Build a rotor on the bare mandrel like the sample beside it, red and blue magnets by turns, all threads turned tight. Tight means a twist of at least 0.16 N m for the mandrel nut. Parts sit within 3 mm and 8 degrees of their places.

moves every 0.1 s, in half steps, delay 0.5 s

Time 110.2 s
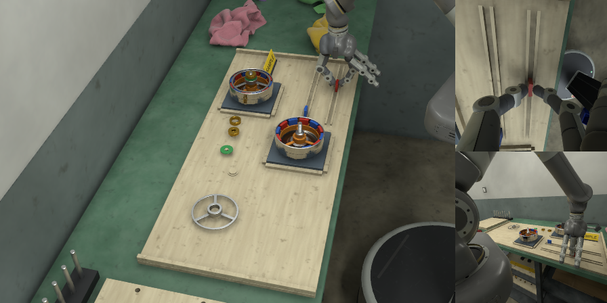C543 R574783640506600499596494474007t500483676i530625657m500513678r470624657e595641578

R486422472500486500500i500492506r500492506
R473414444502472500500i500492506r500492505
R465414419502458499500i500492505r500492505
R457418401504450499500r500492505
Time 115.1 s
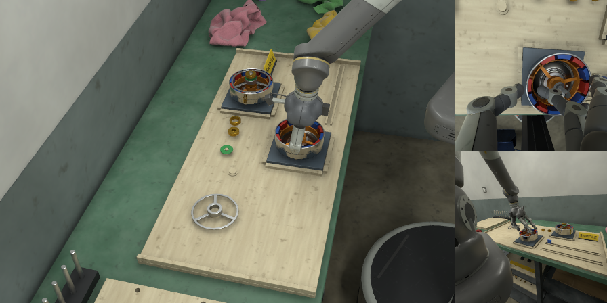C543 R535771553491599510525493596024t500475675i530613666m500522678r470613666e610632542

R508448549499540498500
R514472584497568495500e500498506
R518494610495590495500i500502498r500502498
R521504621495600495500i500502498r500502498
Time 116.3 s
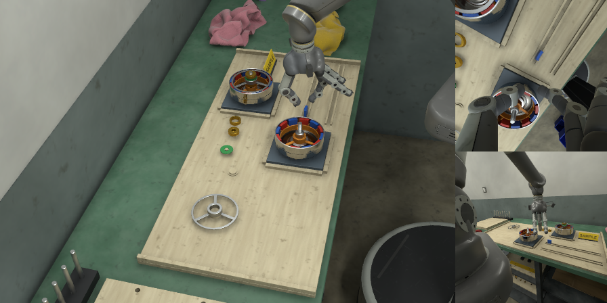C543 R543765595506600503599494510024t500476676i530623659m500523678r470623659e606633549

R500502498500500500500
R500500498
hold
R500506498t500505500i500502498m500496500r500502498
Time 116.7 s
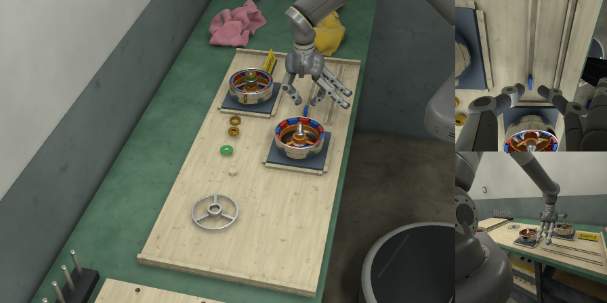C543 R546777608506600498596494474024t500476676i530622659m500523678r470622659e593641555

R500520498
R500528498t500505500m500496500
R499524498t500505500m500496500
R500514498t500505500m500496500
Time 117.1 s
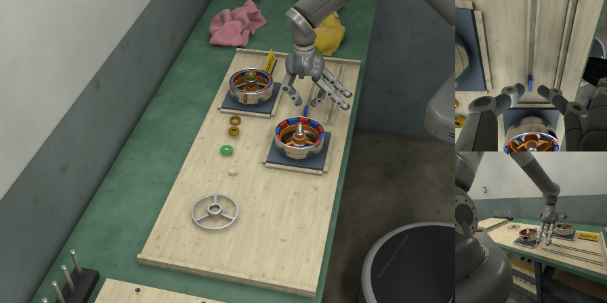C543 R546777608506600498596494474024t500476676i530622659m500523678r470622659e593642556

Rt500505500m500496500
Rt500505500m500496500
Rt500505500m500496500
Rt500504499m500494498
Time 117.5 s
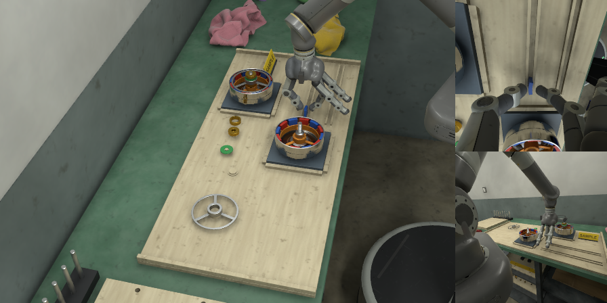C543 R546782607506600498596494474015t500480676i530621660m500519678r470621660e591644556

Rt500512494i500500499m500480491r500500499
R500492500t500520489i500496503m500468482r500496503
R500480500t500522488i500493505m500465480r500493505
R499458496500496500500t500523488i500494504m500465480r500494504
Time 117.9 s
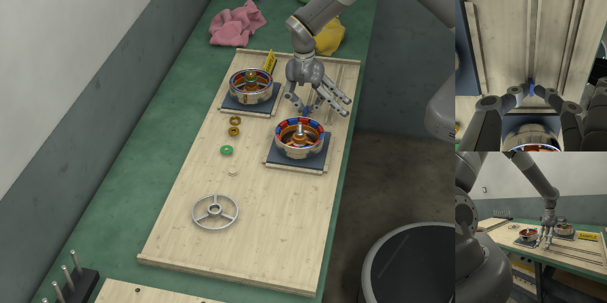C543 R546783607506600498596494474007t500485676i530621660m500515678r470621660e590645556

R496434484502490500500i500497502r500497502
R486420459502478499500i500499500r500499500
R476416432504462499500
R467420411506448500500
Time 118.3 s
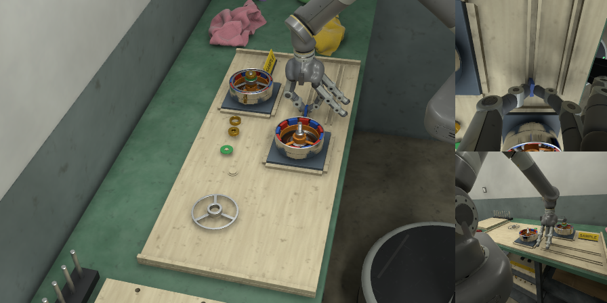C543 R546781607506600498596494474002t500488675i530615665m500513677r470615665e590644556

R464428398506440500500
R461446391506436500500
R459472391506436500500
R460496395506438501500
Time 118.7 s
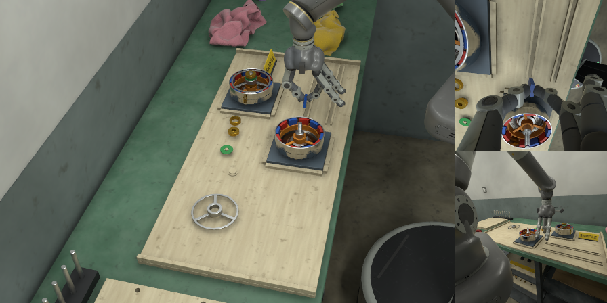C543 R543767601505600500599495487002t500488675i530605672m500513677r470605672e598638552

R465516402503442503500
R472534421503454503500
R482548448501470502500
R490548473500484502500
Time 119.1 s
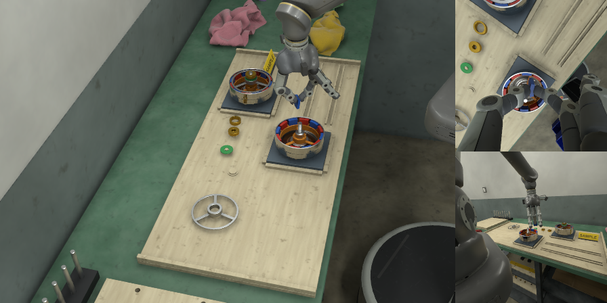C543 R535753578503600508595495532002t500488675i530603674m500513677r470603674e610631545

R498534493
R502518500
hold
hold
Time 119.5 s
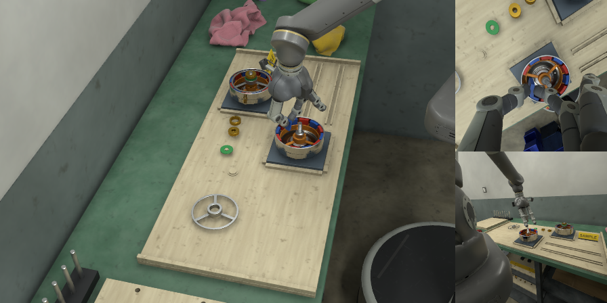C543 R528758559498599512575493566002t500488675i530603674m500513677r470603674e610632538

hold
hold
hold
R499504498505498495500
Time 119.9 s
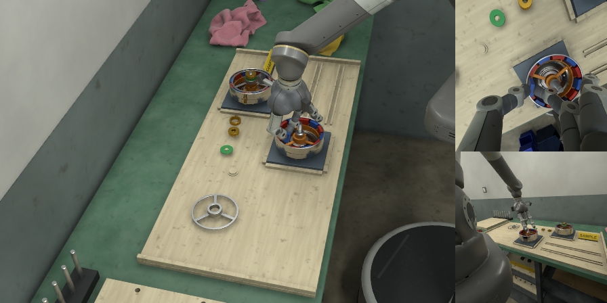C543 R527764557497599512572494569002t500488675i530603674m500513677r470603674e607635536

R498510493511496490500
R496522493
R499530498
R504524501
R504512499500500500500
R503506497
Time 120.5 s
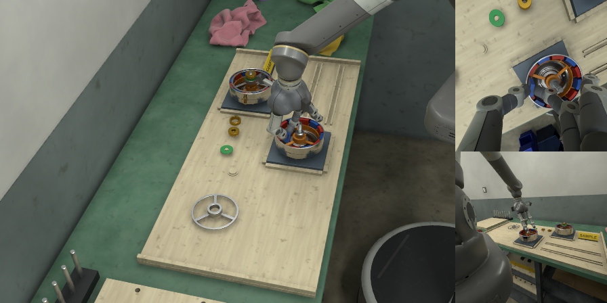C543 R527764557498599513571492570002t500488675i530603674m500513677r470603674e606636535

R500504498
hold
R502502500
hold
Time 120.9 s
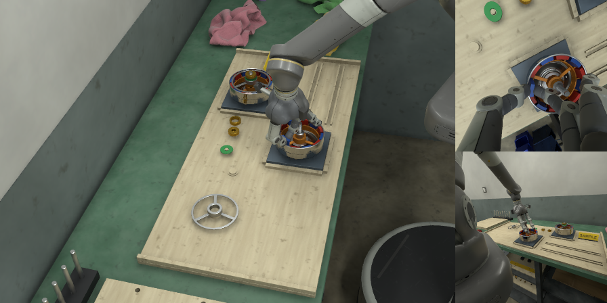C543 R527769556501599516570488570002t500488675i530603674m500513677r470603674e603640533

hold
Rt500517492i500504497m500473486r500504497
Rt500506498i500502499m500490497r500502499
Rt500499500i500501500m500501500r500501500
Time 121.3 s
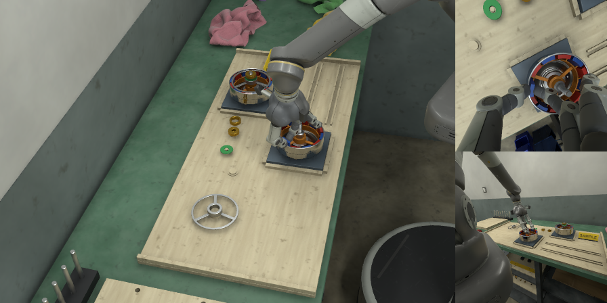C543 R527770556501599516570488570002t500488675i530603674m500513677r470603674e602640532

Rt500498500m500502500
Rt500497499m500503499
Rt500496500i500499500m500503500r500499500
Rt500489500i500511493m500508500r500511493
Rt500488501i500517488m500505501r500517488
Ri500517488r500517488
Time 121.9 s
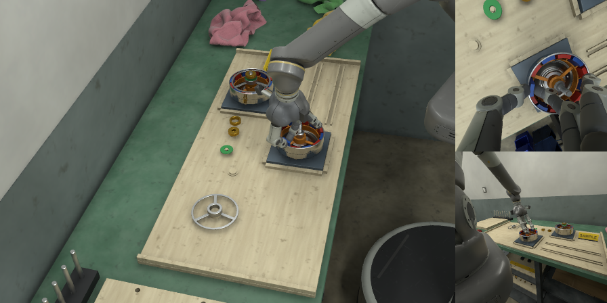C543 R527770556501599516570488570004t500487676i530602674m500514678r470602674e602640532

Rt500497500i500510492m500501500r500510492
R500496500i500509493r500509493
R500486500t500501500i500505496r500505496
R500472500500502500500t500501500i500504496r500504496
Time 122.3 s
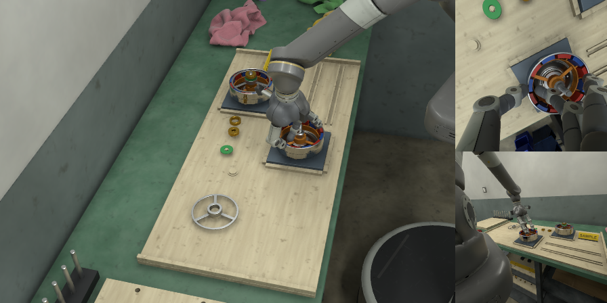C543 R527771556501599516570488570014t500482675i530604673m500519678r470604673e602640532

R500456500
R500448500498500500500
R501462502487500501500
R499482504479500501500
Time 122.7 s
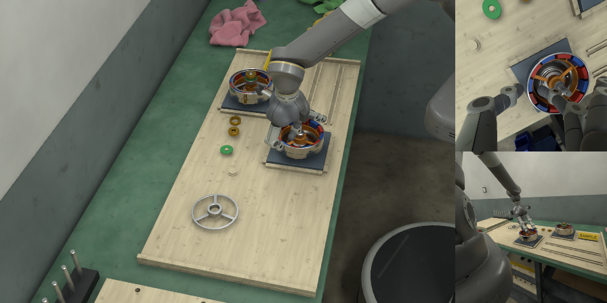C543 R527770556501599516570488570025t500474676i530621661m500522678r470621661e602640532

R499494504479500501500
R500498502484500500500
R502498500490500500500
hold
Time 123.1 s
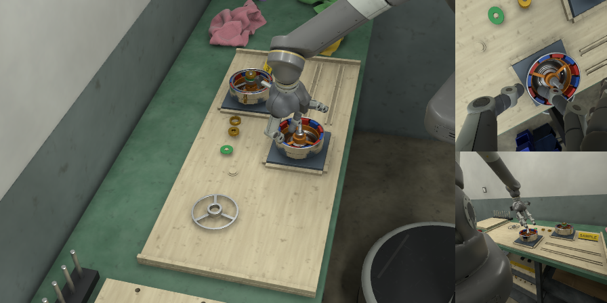C543 R527762556501599516571488570024t500475676i530624657m500522678r470624657e606636534

hold
hold
Rt500497502m500503502
Rt500481506m500520505
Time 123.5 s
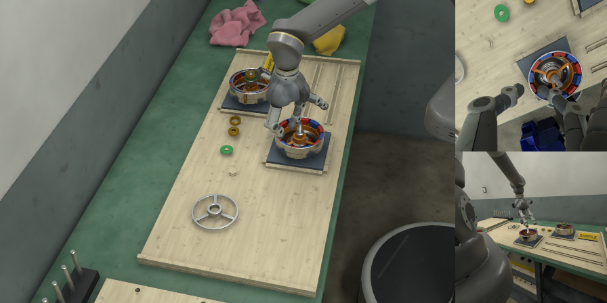C543 R527759556500600502571499570024t500475676i530624657m500522678r470624657e607634541

Rt500456506m500540505
Rt500441500m500557500
Rt500450495m500546496
Rm500530494
Rt500486495
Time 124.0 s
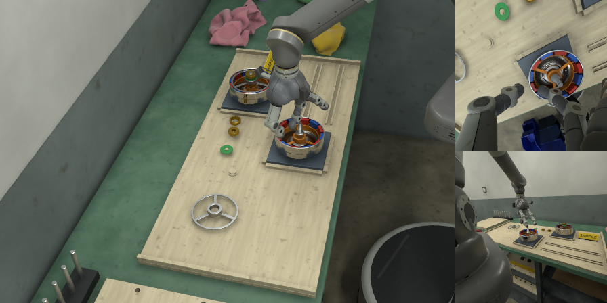C543 R527759556500600500571500570026t500474676i530624657m500523678r470624657e607633542

Rt500494497m500505498
hold
R497500503500496500500t500506499m500492499
R494498509500488500500t500511500m500488500
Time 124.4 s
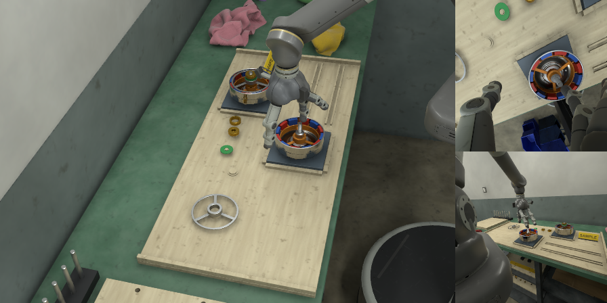C543 R527759556500600500571500570133t500421681i530624657m500578682r470624657e607633542

R485496519500474500500t500511500m500489500
R475498533500460502500t500509499m500489499
R468500544500446500500t500507499m500489499
R465500549500436500500t500506500m500489500
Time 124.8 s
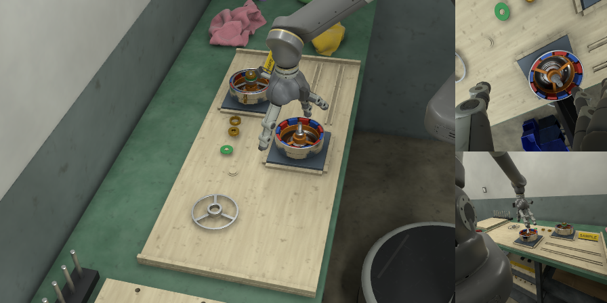C543 R527759556500600500571500570152t500409677i530624657m500590678r470624657e607633542

R460500552500432500500t500506500m500488500
R460498552500432500500t500507500m500487500
R462500552500432502500t500508500m500488500
R460500552500432502500t500509499m500488500
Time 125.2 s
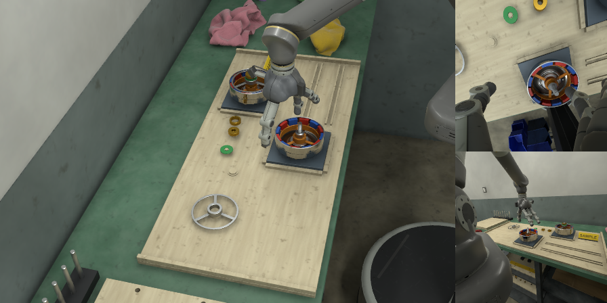C543 R524759560500600500556500583131t500421676i530624657m500576678r470624657e604634546

R462500552502432500500t500509500m500488497
R460502552502432500500t500509500m500488493
R460508552500432502500t500509500m500487486
R460520554500432502500t500510500m500489486
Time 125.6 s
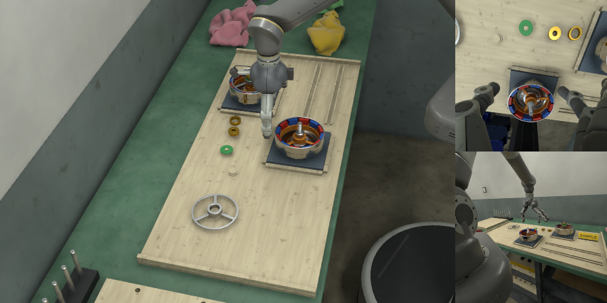C543 R515759571501600500508500600109t500428676i530624657m500560678r470624657e597638554

R462536554500430500500t500510500m500496493
R460550552500430500500t500510498m500498495
R461558550500434502500t500511491
R464560547500438502500t500512486
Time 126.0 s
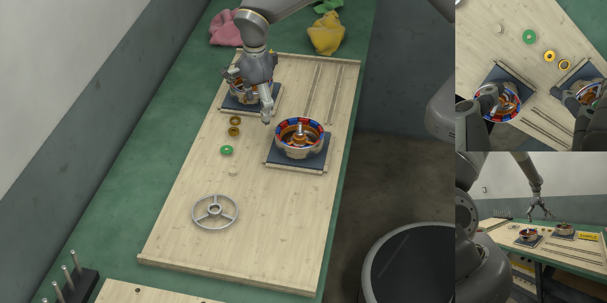C543 R507759583500600501456499590084t500438676i530624657m500545675r470624657e591643564

R472558538501450502500t500512485m500501500
R479556528501464502500t500509496i500498502m500493498r500498502
R488548516500480502500t500498502i500501500m500499500r500501500
R497538505500492502500t500499499
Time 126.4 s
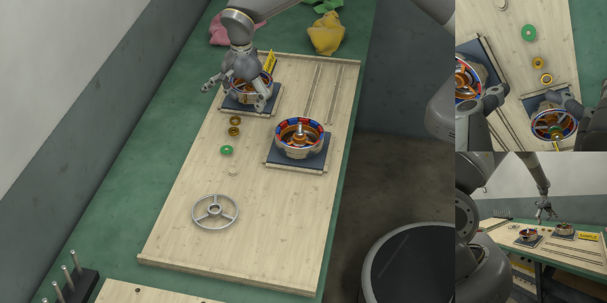C543 R498767595500600501416500554063t500449676i530624657m500535662r470624657e583652575

R500526502t500501496
R500516498t500504499i500497502m500493498r500497502
R500510500t500498500i500500499m500501500r500500499
Rt500500498i500503497r500503497
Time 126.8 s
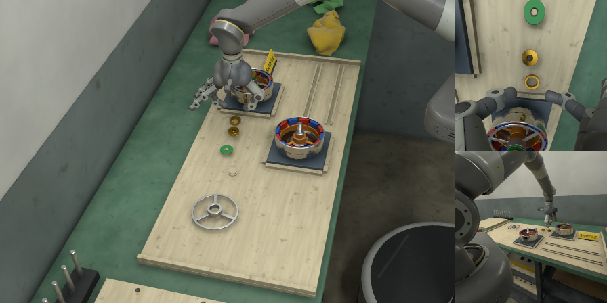C543 R491780603500600500402500518046t500464661i530624657m500533660r470624657e577665583

Ri500503497r500503497
hold
Ri500503497r500503497
R500504498t500503500i500505495m500495501r500505495
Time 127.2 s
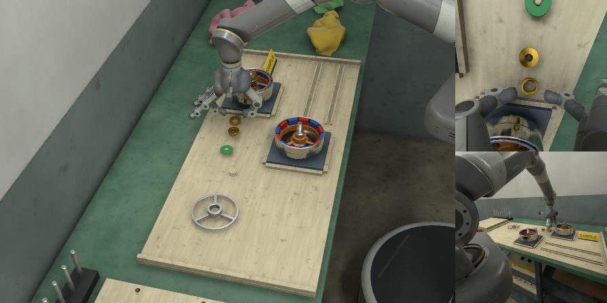C543 R491786604499600500401499515043t500465660i530623659m500531660r470623659e575668585

R503512497t500503500
R503516497t500504500m500495500
R500514498t500506500i500506495m500495500
R500510500m500494500
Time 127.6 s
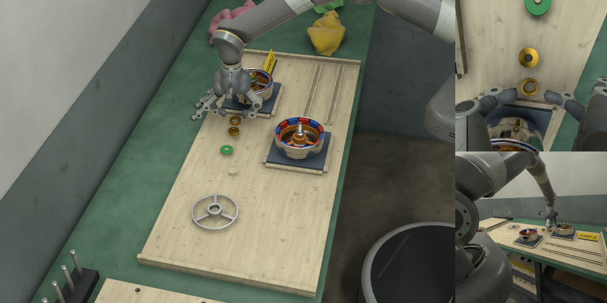C543 R490787604499600500401499515045t500465658i530619662m500533660r470619662e575669585

Rt500504500
Rt500503500m500495500
Rt500498500m500495500
Rt500500499m500498499
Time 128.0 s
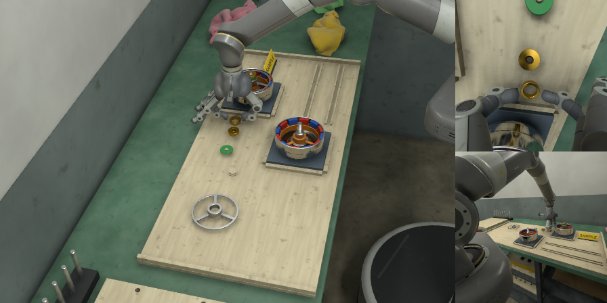C543 R491789603499600500401499515038t500467658i530619662m500528660r470619662e575669585

Rt500502498i500498502m500496497r500504497
Ri500495504r500501499
Rt500505498i500494505m500494498r500499501
Rt500505498i500493505r500495504
Rt500506498i500492506m500492497r500493506
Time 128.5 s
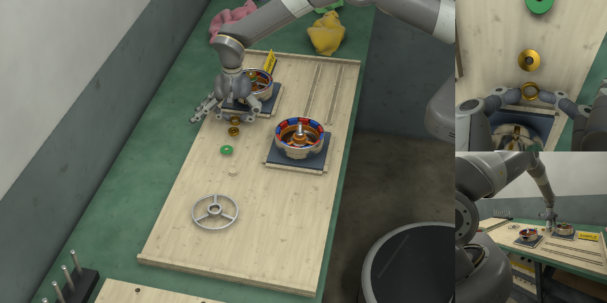C543 R491790603499600500401499515028t500471659i530625657m500522661r470619662e574670585

R500492500i500492506
R500478500t500507497i500492505m500491496r500494504
R505456495i500492505m500490496r500496503
R515434489i500492505r500498501
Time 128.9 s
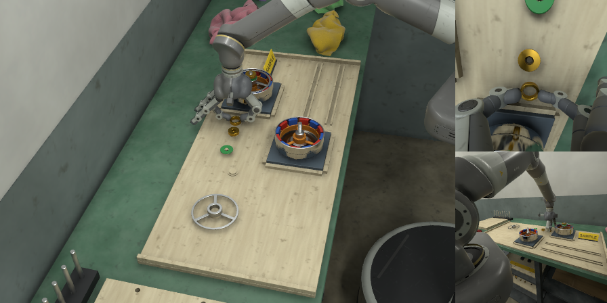C543 R491790603499600500401499515027t500471658i530621660m500522660r470620661e574670585

R533420477i500492505
R553414462i500492505r500499500
R571420446i500494503r500496502
R586430435r500494504
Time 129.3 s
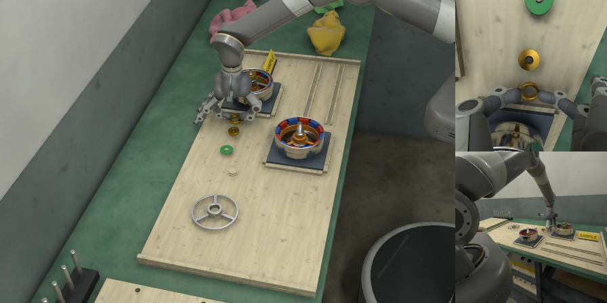C543 R491788603499600500401499515027t500471658i530611668m500522660r470611668e575669585

R592450428r500493504
R594476429i500498501
R594494431i500497501r500498501
R592500430r500498500
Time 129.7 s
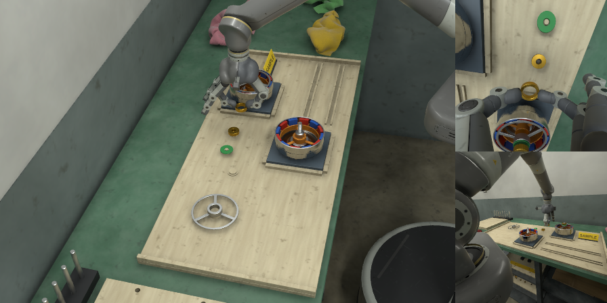C543 R496774600498600500401498515027t500472658i530602673m500522661r470608670e583654581

R582500438
R564500450r500498501
R541504469r500496502
R520510485
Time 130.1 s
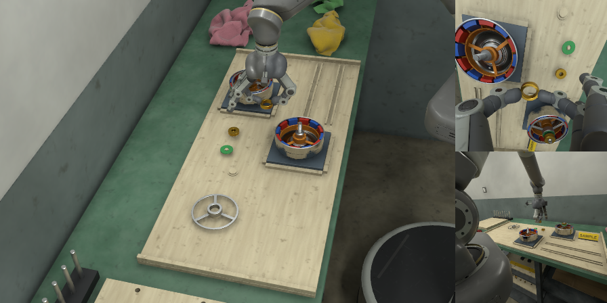C543 R517761583498600500401498515027t500472658i530597675m500522661r470601674e600636573

R507510496
R502506500
hold
hold
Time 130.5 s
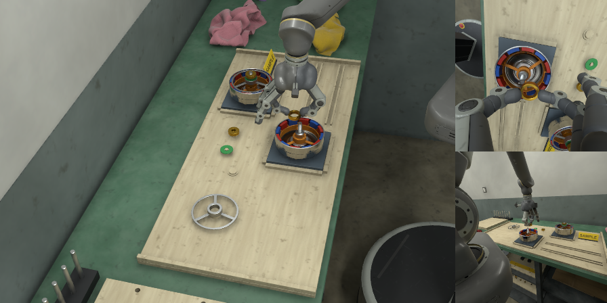C543 R535761570498600500401498515027t500472658i530594676m500522661r470599675e611628568

R498508501500500502500
R498520501
R500534500500500502500
R500544500
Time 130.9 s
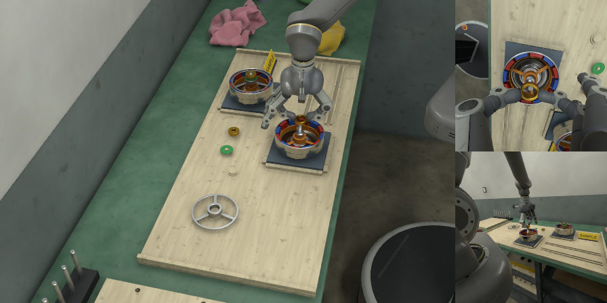C543 R537763568499600500401499515027t500472658i530594676m500522661r470595676e612628567

R500544500
R500536500
R500522500
R500512500
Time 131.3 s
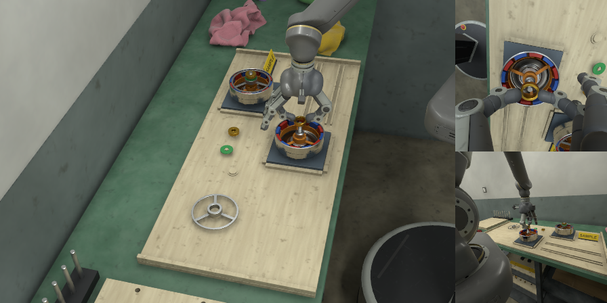C543 R537765568498600500401498515027t500472658i530594676m500522661r470595676e611628567

R500506500
hold
hold
Rt500503499m500495498
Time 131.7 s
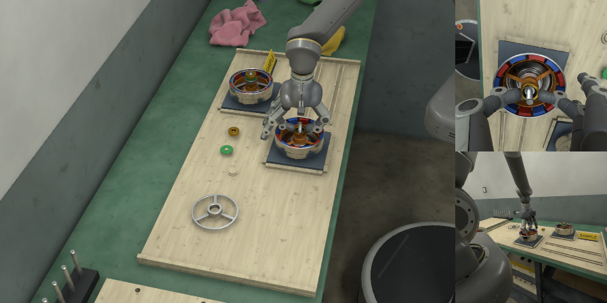C543 R537774568498600500401498515027t500472658i530594676m500522661r470595676e605632568

Rt500499500m500499500
Rt500498500m500502500
Rt500497500m500503500
Rt500496500i500502499m500506500r500502499
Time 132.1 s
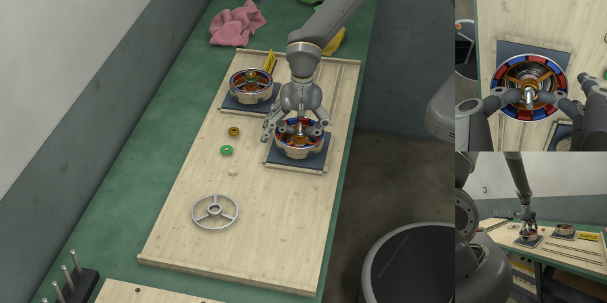C543 R537776568497600500401498515027t500471658i530594676m500521661r470595676e604632568

Rt500491502i500515492m500512500r500515492
Rt500493500i500520489r500517491
Rt500496500i500520488r500516490
Rt500499499i500515489m500503499r500514490
Ri500510492r500512490
R502490500i500507494r500509492
R502474500r500505495
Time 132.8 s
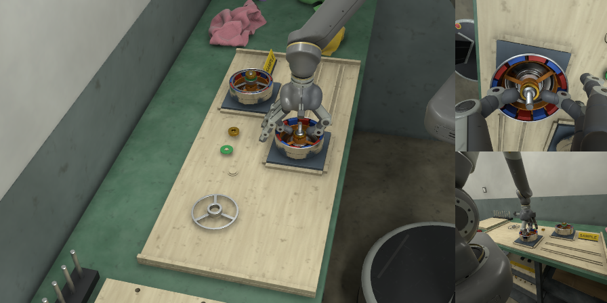C543 R537776568497600500401498515041t500466659i530603672m500530661r470603672e604632568

R493464494
R482464481r500502499
R460474461500498500500i500501499
R436488436500494500500
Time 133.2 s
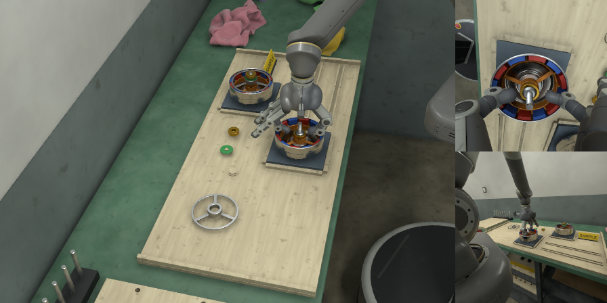C543 R537775568498600500401498515048t500463658i530621660m500535660r470620661e604632568

R419498420500494500500
R413502412500494500500
R411500410500494500500
R411500410500492502500
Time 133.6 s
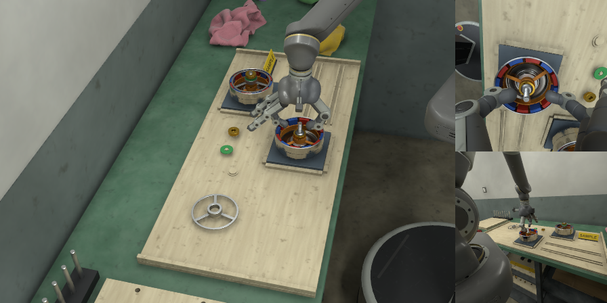C543 R534768565497600500401497515048t500463658i530624658m500535660r470625656e607630567

R409500409500494502500
R409500409500494502500
R412510414500494502500
R417528419500494502500
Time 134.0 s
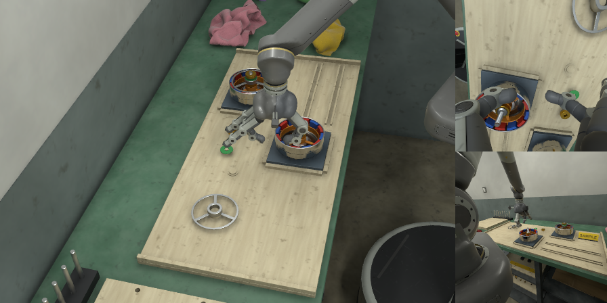C543 R516767548498600500401498510048t500463658i530625657m500535660r470625657e597637561

R424544425500494502500
R432560435
R445564447499496504500
R468550471
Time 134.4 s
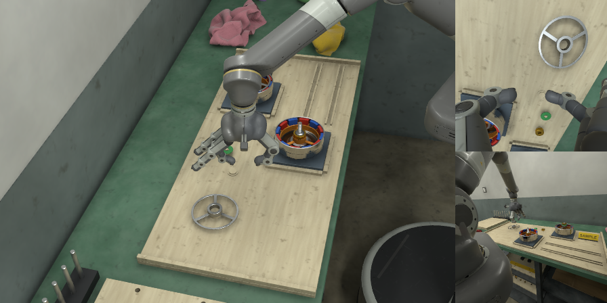C543 R496768527498600500400498505048t500463658i530625657m500535660r470625657e584652551

R486528490
R496510501
hold
hold
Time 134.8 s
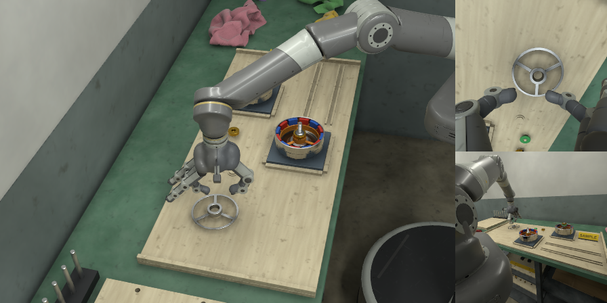C543 R480778512499600500400499502048t500463658i530625657m500535660r470625657e572676541

hold
hold
hold
R500498500
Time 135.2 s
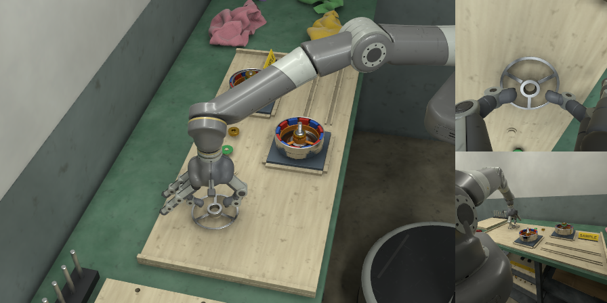C543 R477784509498600500400498501048t500463658i530625657m500535660r470625657e569687538

hold
R500498502
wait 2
R500508500t500501500m500498500
R502516500t500504500m500495500
R502518500
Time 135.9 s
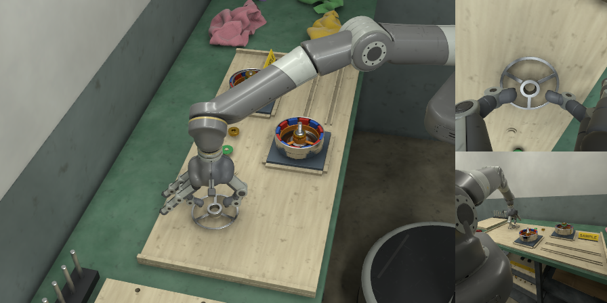C543 R477784509497600500400497501048t500463658i530625657m500535660r470625657e569686538

R502512500m500495500
R500506500t500507500m500495500
Rt500506500m500495500
Rm500495500
Rt500498500m500495500
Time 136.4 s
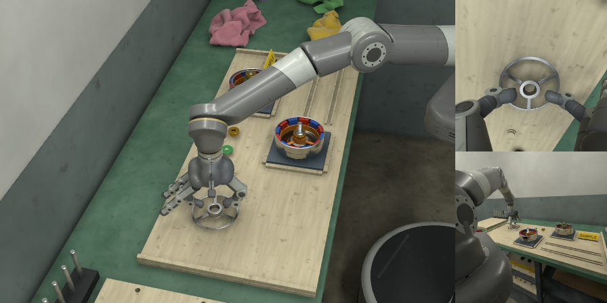C543 R477785509497600500400497501046t500464658i530625657m500533660r470625657e569687538

Rm500499500
Rt500501499i500499501m500497499r500499501
Rt500506498i500493506m500493497r500496504
R502498500t500508497m500490496r500491507
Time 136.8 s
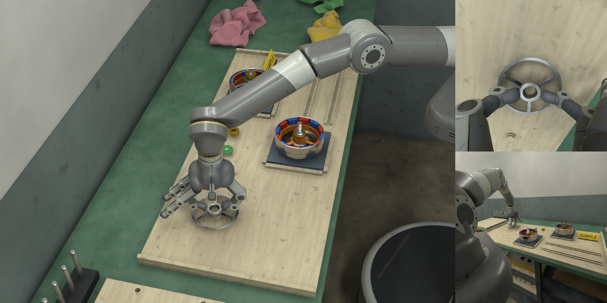C543 R477787509497600500400497501035t500469658i530625657m500528660r470625657e569688538

R502482500i500492506r500491507
R501462502i500492506r500492506
R512432511i500492506m500489495r500492506
R525412525i500492505r500492505
